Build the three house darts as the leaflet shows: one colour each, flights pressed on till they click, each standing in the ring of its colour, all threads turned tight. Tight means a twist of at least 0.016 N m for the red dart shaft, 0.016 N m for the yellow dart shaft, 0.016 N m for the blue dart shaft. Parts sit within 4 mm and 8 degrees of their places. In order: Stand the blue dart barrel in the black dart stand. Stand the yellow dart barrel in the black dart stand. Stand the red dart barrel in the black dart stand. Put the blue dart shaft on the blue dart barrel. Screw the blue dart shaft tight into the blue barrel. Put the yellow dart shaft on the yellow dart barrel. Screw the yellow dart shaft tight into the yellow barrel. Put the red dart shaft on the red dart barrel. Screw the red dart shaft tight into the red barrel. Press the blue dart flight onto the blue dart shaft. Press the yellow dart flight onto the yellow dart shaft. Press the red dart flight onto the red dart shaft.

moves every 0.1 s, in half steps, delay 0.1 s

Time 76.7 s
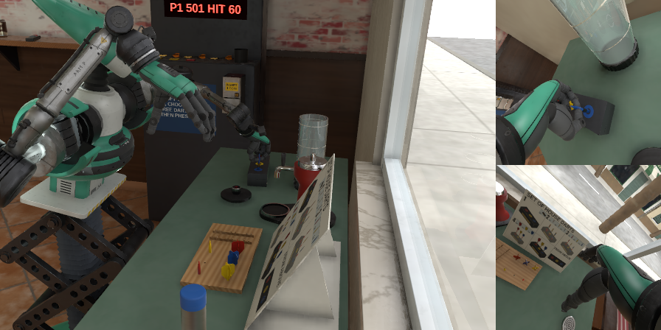C522 R468568464501600501599500483096t515488623i521606624m504606625r487607622l472604602e395578431 L514650641493599508418499442000t518463605i519445607m506456566r490459559l479460553e435586681

L502504501498604499500m500499498r500499498l500499498
L500504500498596499500
L502504501499590497500e463514502
L502504501498586499500
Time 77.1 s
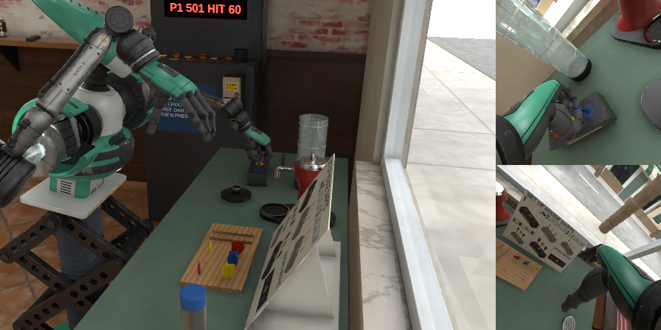C522 R468568464501600501599500483096t515488623i521606624m504606625r487607622l472604602e395578431 L514650641500599511402499517000t518463605i519445607m506455563r490458556l478459551e419590685

L503504499498584499500
L501504498498584499500
L501504498498586499500
L501504498499590502500
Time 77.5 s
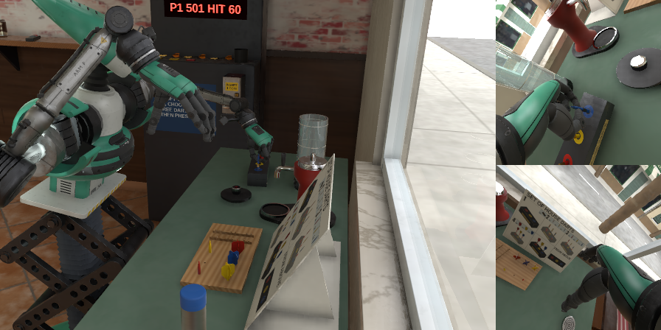C522 R468568464501600501599500483096t515488623i521606624m504606625r487607622l472604602e395578431 L515650640507599508431500572000t518463605i519446607m506455563r490458556l478459551e419590685

L501506498499600502500
L501506498499610502500e592472469
L501506498497614501500
L501504498497616501500
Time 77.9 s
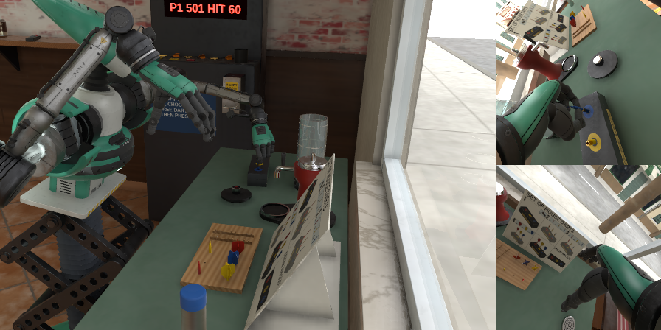C522 R468568463501600501599500483096t515488623i521606624m504606625r487607622l472604602e395578431 L515650639511599501498499600000t518463605i519446607m506455563r490458556l478459551e434586681

L499506497499618502500e597482437
L499506497499602502500
L500504500501558503500
L499504502501520503500
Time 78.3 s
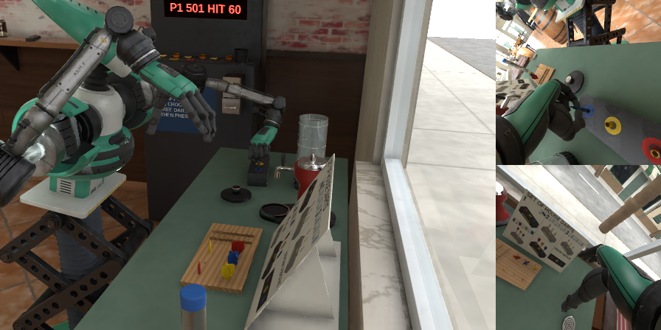C522 R468568463501600501599500483096t515488623i521606624m504606625r487607622l472604602e395578431 L515649638508599492572500570000t518463605i519446607m506455563r490458556l478459551e453582669

hold
hold
L502500501t501493497i501507496m500500499r499499500
L502496501501492498500t501498499i501503499m500500499r500499500
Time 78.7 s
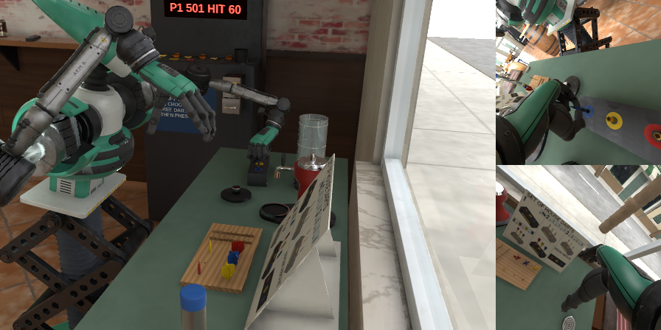C522 R468568464501600501599500483096t515488623i521606624m504606625r487607622l472604602e395578431 L515649638506599491578501563000t518463605i519446607m506455563r490458556l478459551e456582667

L501496503501452498500t500501500i500499500m500500501r500501500
L501496503503408499500m500500501r500501500
L501498504503388499500t500502500i500498499
L501498504501384498500t500503501i500498499
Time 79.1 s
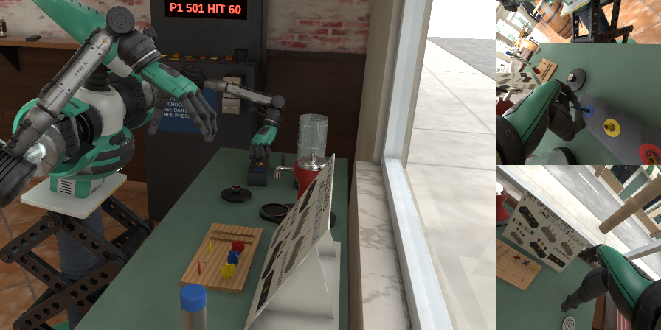C522 R469568463500600501599500483096t515488623i521606624m504606625r487607622l472604602e395578431 L515649638509600496551499586000t518464605i519444607m506455564r490458556l478459551e448583673

L501498504499386497500t500504501i499497500
L501498503499388497500t500502500i499496501m500500501r500500501l500500501
L499496502499396496500i499496501m500501505r500500503l500501503
L497496501499406496500m500500506r500501503e434522512
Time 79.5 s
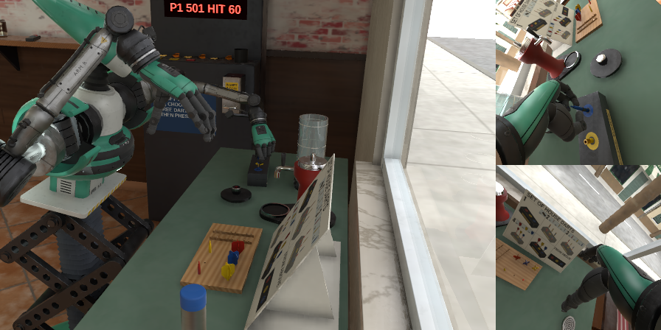C522 R468568464500600501599500483096t515488623i521606624m504606625r487607622l472604602e395578431 L515650640508600504469499595005t518468606i518441607m506455564r490458556l478459551e428587683

L497498501499410497500t500500501m500500506r500501507l501502506
L499498502501412498500m500500502r500501505l500500504
L499496502501414498500m500500502r500500504l500500503
L497498501501412498500m500500502r500500502l500500502
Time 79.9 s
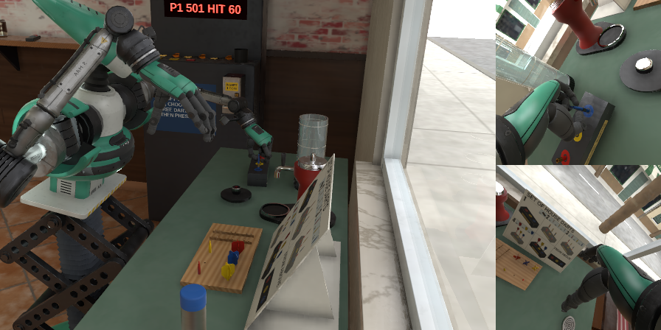C522 R468568464501600501599500483096t515488623i521606624m504606625r487607622l472604602e395579431 L515649641504600509416499554006t517468606i518438608m507456570r490460563l478461557e417590685

L497498501503410499500r500500502l501501502
L498500499503406499500m500500502r500500502
L498500499503396499500
Re499500502 L498500499502388501500m500500502e598468471
